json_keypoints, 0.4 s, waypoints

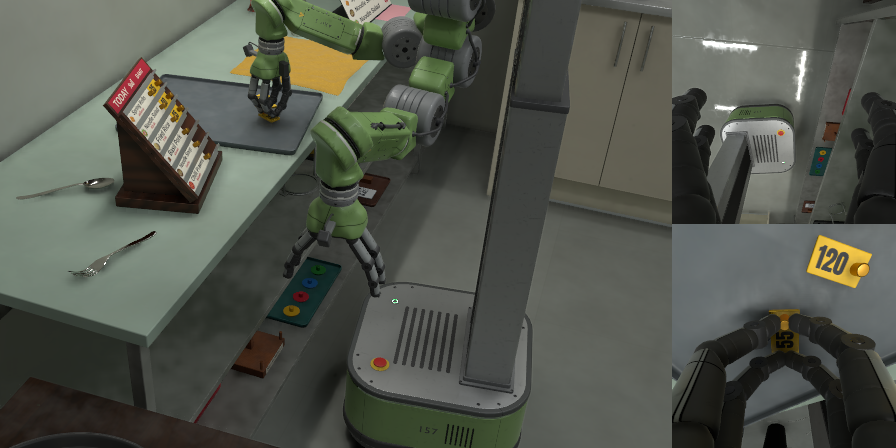R 485 -81 37, 3 0 -100, -52 -86 -2, 4, tips 18 -9 147, 18 11 147, -18 6 145, -18 -5 146. L 186 583 90, 0 0 -100, 100 -8 0, 126, tips 18 74 147, 18 -74 147, -18 -74 147, -18 74 147. Base. Camera -12 1671 927, 15 -82 -56, -98 -21 4
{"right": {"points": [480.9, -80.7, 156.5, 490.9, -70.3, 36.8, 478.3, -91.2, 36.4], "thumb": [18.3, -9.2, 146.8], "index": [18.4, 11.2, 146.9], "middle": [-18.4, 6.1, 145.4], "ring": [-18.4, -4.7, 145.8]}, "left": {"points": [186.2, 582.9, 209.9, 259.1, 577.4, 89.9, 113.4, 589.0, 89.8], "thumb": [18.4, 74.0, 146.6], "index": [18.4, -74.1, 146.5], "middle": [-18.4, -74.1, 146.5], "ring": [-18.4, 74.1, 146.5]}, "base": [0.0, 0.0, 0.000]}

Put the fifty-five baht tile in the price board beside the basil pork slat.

{"right": {"points": [467.9, -31.1, 198.6, 511.0, -22.5, 86.5, 497.2, -36.3, 81.9], "thumb": [18.3, 3.5, 141.0], "index": [18.4, -7.7, 138.0], "middle": [-18.4, -9.7, 137.6], "ring": [-18.4, 11.2, 136.8]}, "left": {"points": [185.8, 583.1, 209.8, 258.8, 577.6, 89.9, 113.2, 589.1, 89.8]}, "base": [0.1, 0.1, 0.000]}
